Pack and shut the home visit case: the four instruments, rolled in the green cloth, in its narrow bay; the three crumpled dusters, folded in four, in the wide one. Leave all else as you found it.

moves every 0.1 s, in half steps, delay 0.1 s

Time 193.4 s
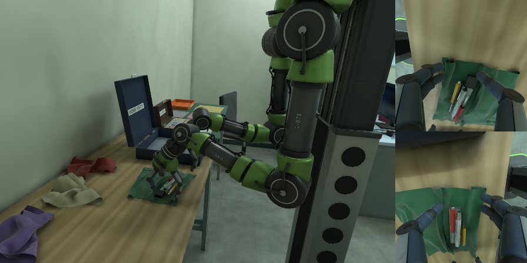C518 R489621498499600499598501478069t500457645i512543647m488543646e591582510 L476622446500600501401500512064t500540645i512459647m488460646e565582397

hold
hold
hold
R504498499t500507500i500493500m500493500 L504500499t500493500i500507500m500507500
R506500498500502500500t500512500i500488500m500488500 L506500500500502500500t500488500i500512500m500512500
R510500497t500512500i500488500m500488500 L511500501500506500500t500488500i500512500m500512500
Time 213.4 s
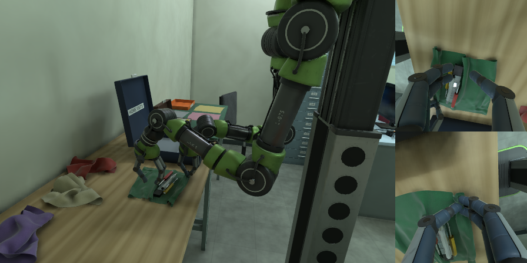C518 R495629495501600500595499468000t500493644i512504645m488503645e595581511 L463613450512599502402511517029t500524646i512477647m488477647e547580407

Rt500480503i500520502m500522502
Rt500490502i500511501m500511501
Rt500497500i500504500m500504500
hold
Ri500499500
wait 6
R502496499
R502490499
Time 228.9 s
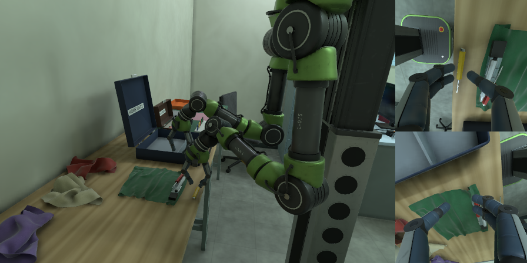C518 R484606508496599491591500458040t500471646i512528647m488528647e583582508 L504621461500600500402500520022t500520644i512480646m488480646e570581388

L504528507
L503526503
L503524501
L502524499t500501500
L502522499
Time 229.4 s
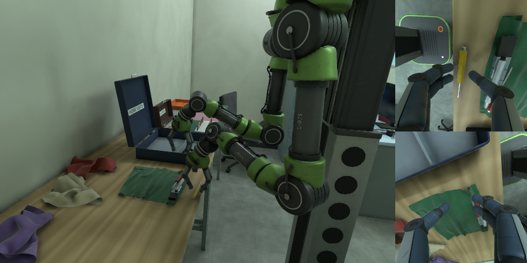C518 R484606508496599491591500458040t500471646i512528647m488528647e583582508 L505626463501600500403501522027t500523646i512478646m488479646e570581388

L502518499
L502514499
L502510499
hold
hold
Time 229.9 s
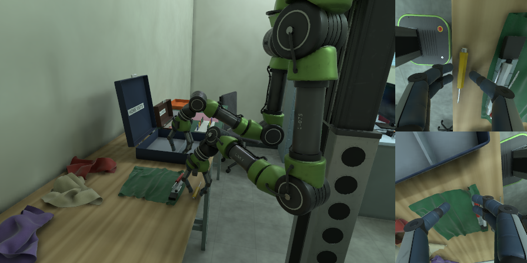C518 R484606508496599491591500458040t500471646i512528647m488528647e583582508 L505630463501600500403501522028t500523646i512478646m488479646e570581387

hold
Lt500496500i500504500m500503500
Lt500495500i500505500m500504500
Lt500495500m500504500
Lt500495500i500505500m500504500
Lt500495500i500505500m500504500
Lt500495500i500505500m500504500
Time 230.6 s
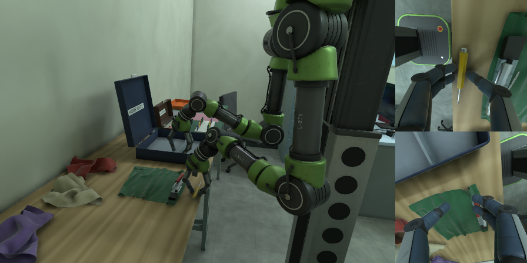C518 R484606508496599491591500458040t500471646i512528647m488528647e583582508 L505630463501600500403500522018t500518646i512483646m488482646e570581387

Lt500495500i500505500m500504500
Lt500499500i500501500m500504500
Lt500498499i500501499m500501500
Lt500495498i500504499m500503499
Lt500491496i500506498m500504498
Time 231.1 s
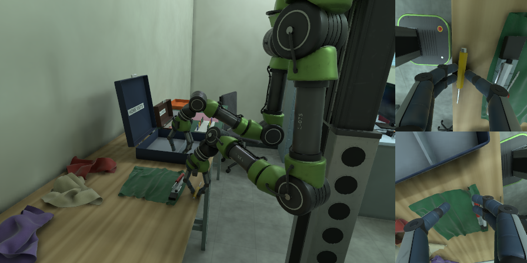C518 R484606508496599491591500458040t500471646i512528647m488528647e583582508 L505630463501600500403500522012t500515646i512486647m488486647e570581387

Lm500505498
Li500507498m500506498
hold
Lt500493498
Li500507497
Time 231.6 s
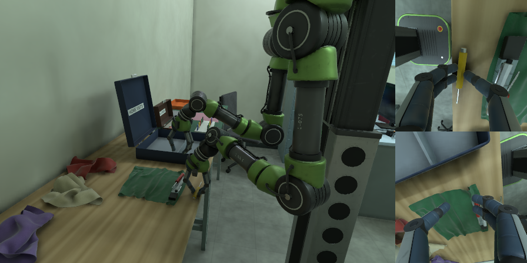C518 R484606508496599491591500458040t500471646i512528647m488528647e583582508 L505630463501600500403500522010t500513645i512486647m488486647e570581387

hold
hold
hold
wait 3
L502496499
L502494499
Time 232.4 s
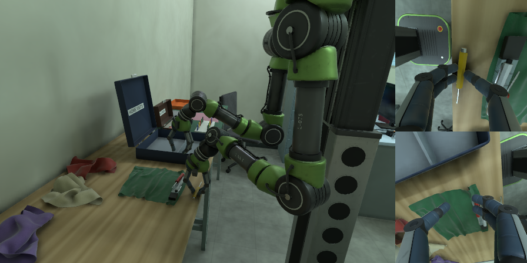C518 R484606508496599491591500458040t500471646i512528647m488528647e583582508 L505630463501600500403500522010t500513645i512486647m488486647e570581387

L502488499
L500482500
L497468499
L489456497
L476442497
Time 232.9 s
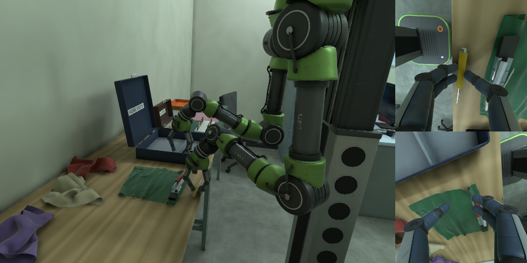C518 R484606508496599491591500458040t500471646i512528647m488528647e583582508 L504626463500600500403500522010t500513645i512487647m488486647e570581388

L460436498
L440442502498498501500
L422456506
L405474511500496500500
L393486513501496502500
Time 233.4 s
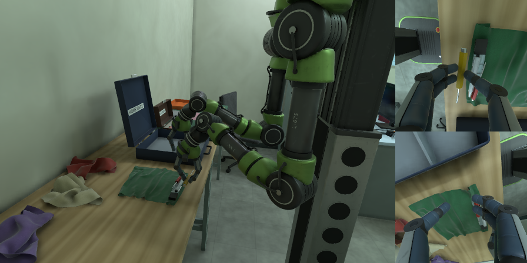C518 R484606508496599491591500458040t500471646i512528647m488528647e583582508 L492615463501600500402501521010t500513645i512487647m488486647e564582397

L387494515501496502500
L385496514
L385498514501496502500
L385498514
L387500515501496502500
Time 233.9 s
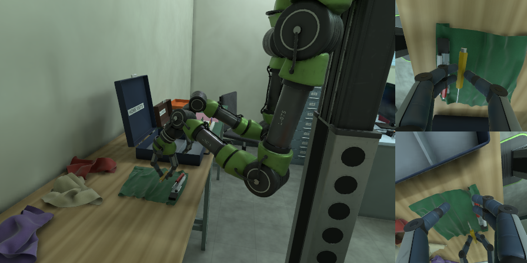C518 R484606508496599491591500458040t500471646i512528647m488528647e583582508 L471615466501600500402501519010t500513645i512487647m488486647e553581407

L387502515
L392510516
L395520514501498502500
L411530511
L427536508
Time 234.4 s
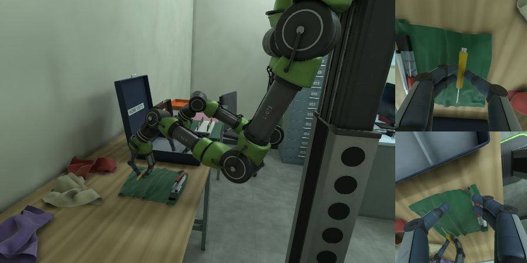C518 R484606508496599491591500458040t500471646i512528647m488528647e583582508 L448617469501600500402501517010t500513645i512487647m488486647e537577417

L452536507
L472536505
L488532502
L496530501
L500524500
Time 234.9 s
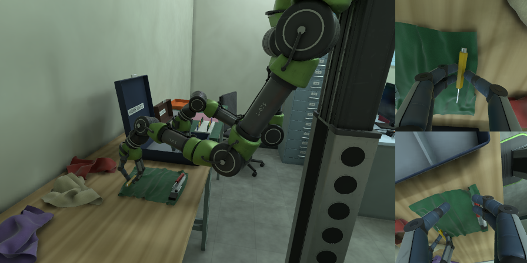C518 R484606508496599491591500458040t500471646i512528647m488528647e583582508 L440625471500600500401500517010t500513645i512487647m488486647e529574420

L502522499
L502516499
L502512499
hold
hold
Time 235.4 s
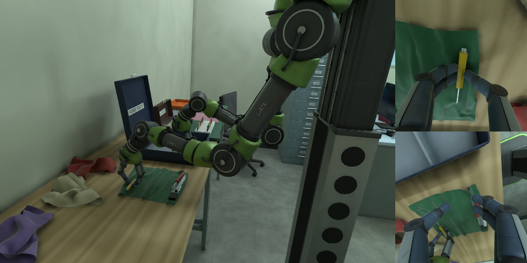C518 R484606508496599491591500458040t500471646i512528647m488528647e583582508 L439629471500600500401500517010t500513645i512487647m488486647e529574420

Li500506498m500507497
hold
hold
L501500497
hold
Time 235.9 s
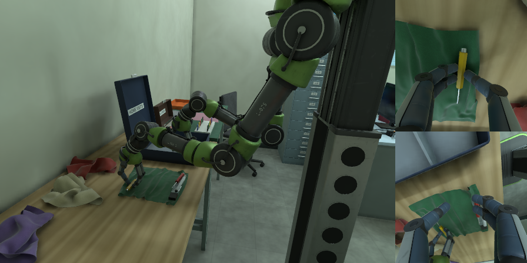C518 R484606508496599491591500458040t500471646i512528647m488528647e583582508 L439629471500600500401500517009t500513646i512487647m488486646e529574420

L502502499
L502500499
hold
Lt500492497m500505499
hold
hold
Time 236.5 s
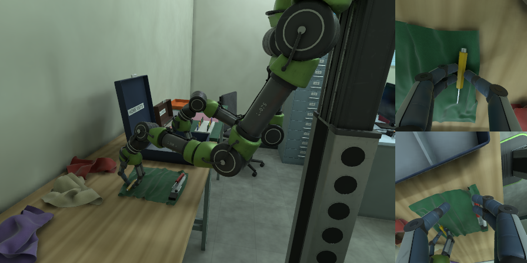C518 R484606508496599491591500458040t500471646i512528647m488528647e583582508 L439629471500600500401500517010t500513645i512486647m488486646e530574420

hold
Lt500493497m500505498
Lt500497499i500502499m500502499
Lt500504500i500497500m500497500
Lt500507500i500495500m500495500
Lt500507500i500495500
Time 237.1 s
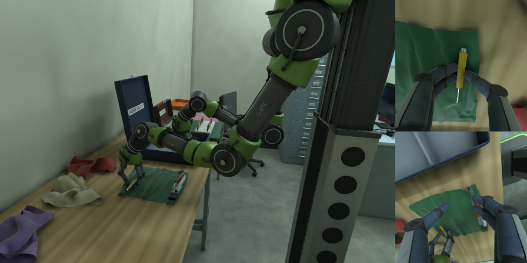C518 R484606508496599491591500458040t500471646i512528647m488528647e583582508 L439629471500600500401500517011t500514646i512485647m488485647e530574420

hold
Lt500502500
hold
hold
hold
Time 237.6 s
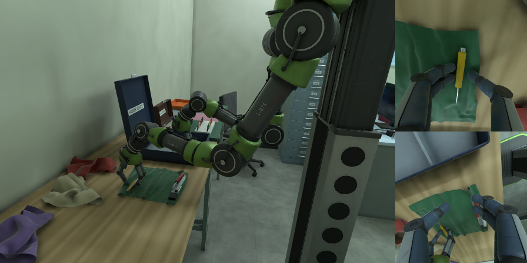C518 R484606508496599491591500458040t500471646i512528647m488528647e583582508 L439629471500600500401500517022t500521645i512481647m488481647e530574420

hold
hold
hold
hold
hold
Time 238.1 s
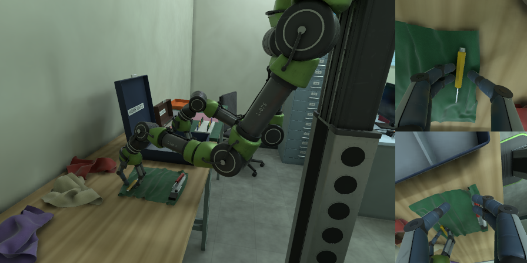C518 R484606508496599491591500458040t500471646i512528647m488528647e583582508 L439629471500600500401500517022t500521645i512481647m488481647e530574420

R503500497500498500500 L502496499
R503502495 L502490499
R505504488502494499500 L502482499
R505506482504492499500 L501476497
R507508477504490499500 L503470495
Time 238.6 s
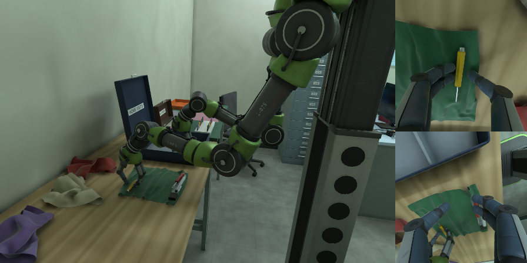C518 R484606507496599491591500459040t500471646i512528647m488528647e583582508 L439628471500600500401500517022t500521645i512481647m488481647e530574420

R507512470504488499500 L503464491500498500500
R508516466504488499500 L507462483
R507518462506486498500 L511464474502496499500
R508520458506486498500 L517466461502496499500
R508522451506484498500 L520468450504494499500
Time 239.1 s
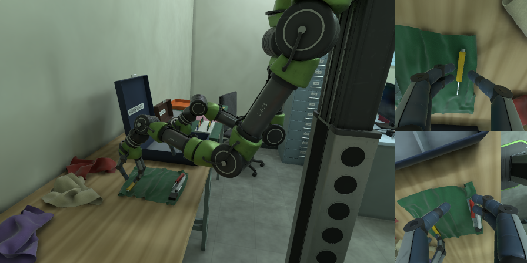C518 R485609502498600493594500466040t500471646i512528647m488528647e584582508 L440622469500600501401500516022t500521645i512481647m488481647e530574419

R509524449506484498500 L522470443504492499500
R508524447506484500500 L522472438504492499500
R509526449506486500500 L524472438504492499500
R508524451504486501500 L524472438504492499500
R508522458504488499500 L524474438504490499500
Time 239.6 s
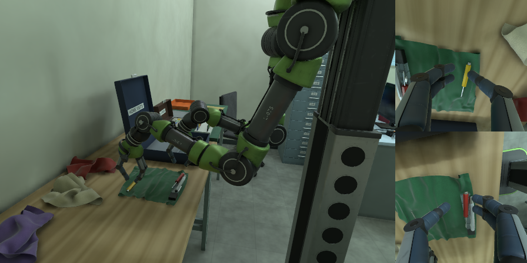C518 R487614492500600498597500477040t500471646i512528647m488528647e585582509 L444616458500600503401500511022t500521645i512481647m488481647e536577413

R506522467502490499500 L524478438502488499500
R505520475 L526484437502486499500
R503518484 L526486437500486500500
R503516491 L526488435500484500500
R504514492500500500500 L526490435500484500500
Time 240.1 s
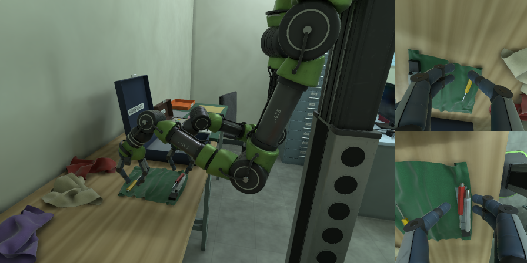C518 R488619485500600500599500483040t500471646i512528647m488528647e585582509 L449612445500600506400500503022t500521645i512481647m488481647e542580408

R505514494 L525492440500484500500
R503512495 L523492447499486498500
R503510497 L516494459500488500500
L512494471
hold
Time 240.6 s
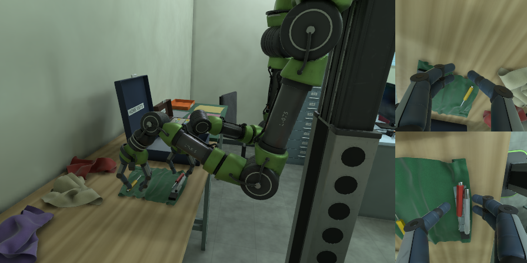C518 R488622484500600500599500483040t500471646i512528647m488528647e585582509 L453610434500600506400500493022t500521645i512481647m488481647e548581404

R502500499
hold
hold
R502502499t500499500i500501500m500501500
R502506499
R502512499
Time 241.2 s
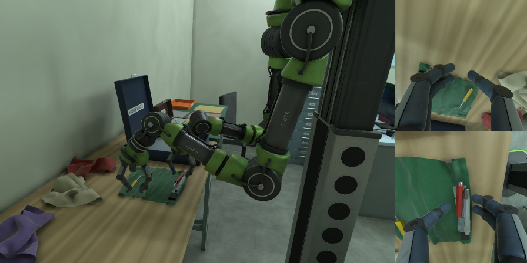C518 R488622484500600500599500483040t500471646i512528647m488528647e585582509 L454610432499600506400500491022t500521645i512481647m488481647e549581404

R502516499
R502520499
R502522499
R502522499
R502520499
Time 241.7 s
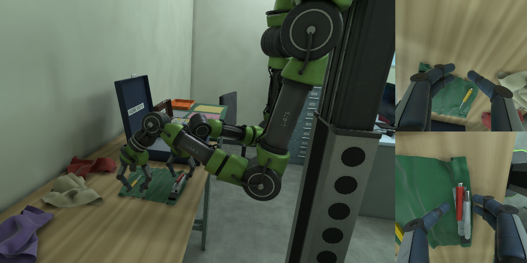C518 R488625484500600500599500483042t500470646i512529647m488529647e586582510 L454610432499600506400500491022t500521645i512481647m488481647e549581404

R502516499
R502512499
R502508499
hold
hold
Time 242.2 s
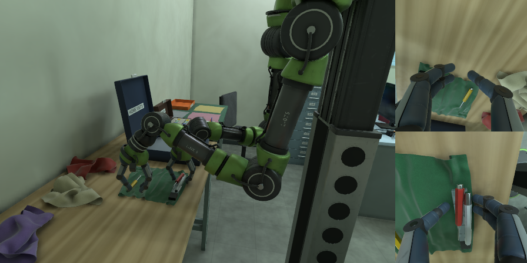C518 R488629484500600500599500483042t500470646i512529647m488529647e586582510 L454610432499600506400500491022t500521645i512481647m488481647e549581404

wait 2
Rt500504500i500496500m500496500
Rt500505500i500495500m500495500
Rt500505500i500495500m500495500
Rt500505500i500495500m500495500
Rt500505500i500495500m500495500
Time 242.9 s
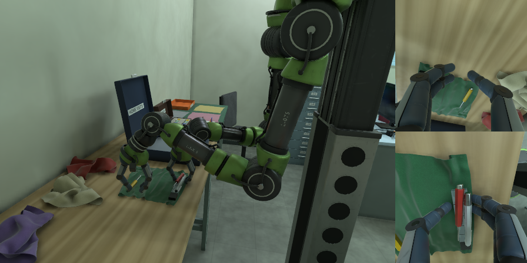C518 R488629484500600500599500483034t500474646i512525647m488525647e586582510 L454610432499600506400500491022t500521645i512481647m488481647e549581404

Rt500505500i500495500m500495500
Rt500505500i500495500m500495500
Rt500500499i500499500m500495500
Rt500506498i500495499m500495499
Rt500513495i500490496m500491496
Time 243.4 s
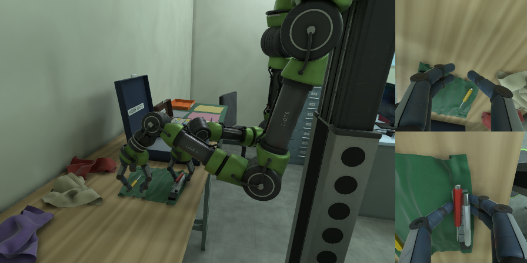C518 R488629484500600500599500483025t500478646i512521647m488520647e586582510 L454610432499600506400500491022t500521645i512481647m488481647e549581404

Rt500519493i500486495m500488495
Rm500488495
Rm500487496
hold
R500498500
hold
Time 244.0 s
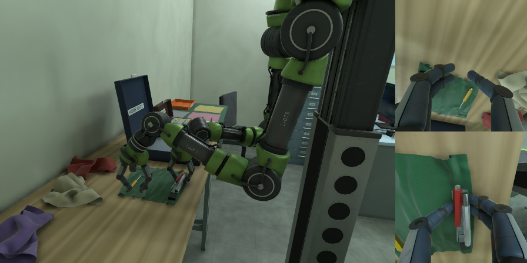C518 R488629484500600500599500483022t500480645i512519647m488519646e586582510 L454610432499600506400500491022t500521645i512481647m488481647e549581404

hold
hold
hold
hold
hold
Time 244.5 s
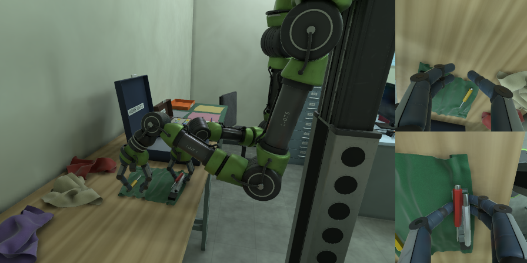C518 R488629484500600500599500483022t500480645i512519647m488520647e586582510 L454610432499600506400500491022t500521645i512481647m488481647e549581404

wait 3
R500498500
R500496500
R500494500
R502490499
R502488499
R502486499
R501486502
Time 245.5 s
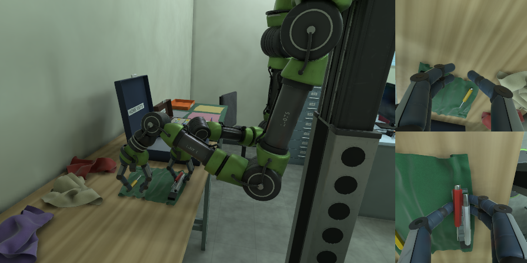C518 R488628484500600500599500483022t500480645i512519647m488520647e586582510 L454610432499600506400500491022t500521645i512481647m488481647e549581404

R500484500
R496484501
R494484502
R490484503
R489484504
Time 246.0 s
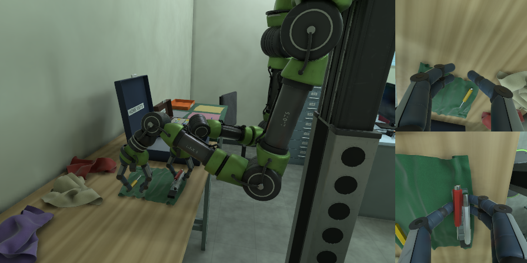C518 R487625484500600500599500483022t500480645i512519647m488520647e585582509 L454610432499600506400500491022t500521645i512481647m488481647e549581404

R489486504
R490488503
R492490502
R496492501
R498494501
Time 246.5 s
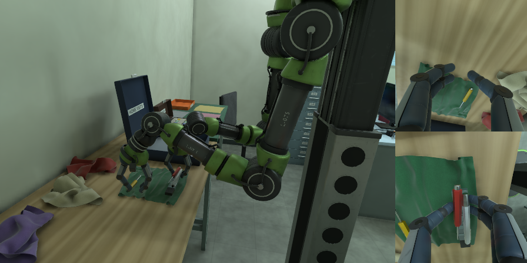C518 R485623485500600500599500483022t500480645i512519647m488520647e583582508 L453610432499600506400500491022t500521645i512481647m488481647e549581404

hold
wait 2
R500498500
R496498501
R492498502t500516494m500486494
R487498504
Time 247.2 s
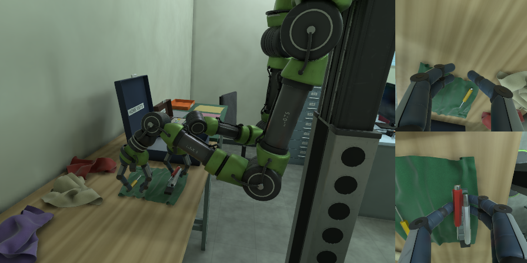C518 R484623485500600500599500483022t500480645i512519647m488520647e582582508 L454610432499600506400500491022t500521645i512481647m488481647e549581404

R481498506
R475498508
R471500509
R467498508
R465500509
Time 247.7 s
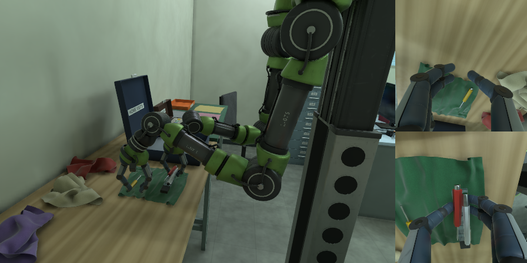C518 R480623486500600500599500483022t500480645i512519646m488519646e579582507 L454610432499600506400500491022t500521645i512481647m488481647e549581404

R464498511
R464498511
R464498511
R465498509
R465498509500502500500
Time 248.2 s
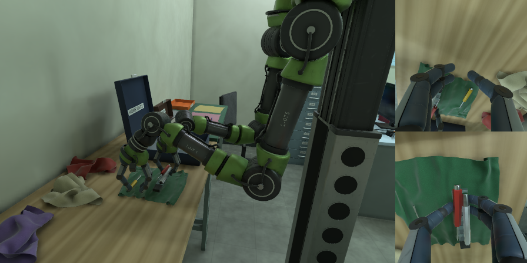C518 R472623488500600500599500483022t500480645i512519646m488519646e572582506 L454610432499600506400500491022t500521645i512481647m488481647e549581404

R465498509
R464498511
R464500511
R464498511
R464498511
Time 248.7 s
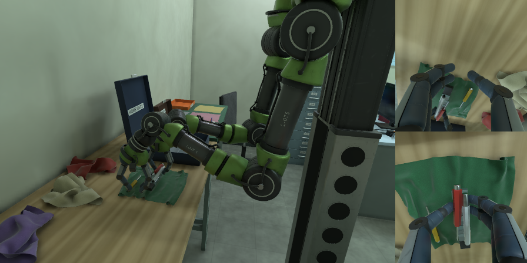C518 R464623490501600500598499482022t500480645i512519646m488519646e565581505 L454610432499600506400500491022t500521645i512481647m488481647e549581404

R463498510
R466498511
R465498509
R468500510501502502500
R469502510
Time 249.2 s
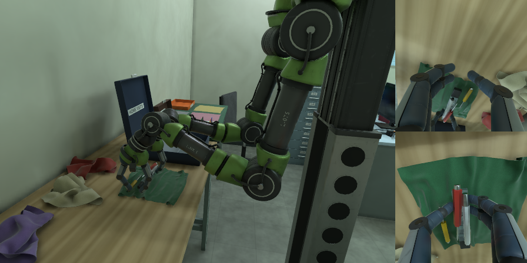C518 R457623492501600500598499482022t500480645i512519646m488519646e558579504 L453610432499600506400500491022t500521645i512481647m488481647e549581404

R473506508
R477506507
R483508505
R487510504
R492512502
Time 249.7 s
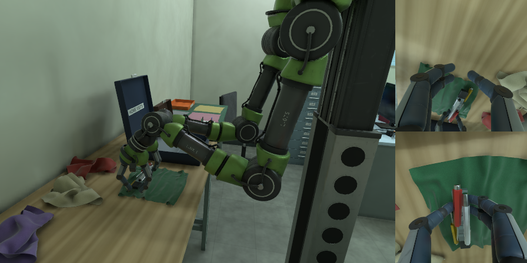C518 R451624494500600500598500481022t500480645i512519646m488519646e554578504 L453610432499600506400500491022t500521645i512481647m488481647e549581404

R494512502
R499512503
R501510502
R502510499
R502508499
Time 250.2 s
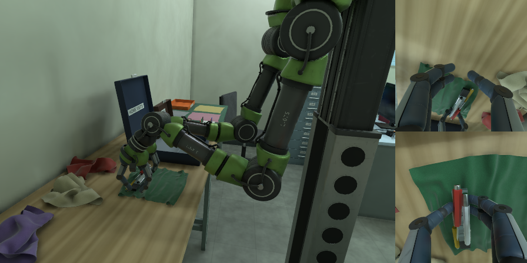C518 R450627495500600500598500481022t500480645i512519646m488519646e553577504 L454610432499600506400500491022t500521645i512481647m488481647e549581404

R502508499
hold
R502504499
hold
hold
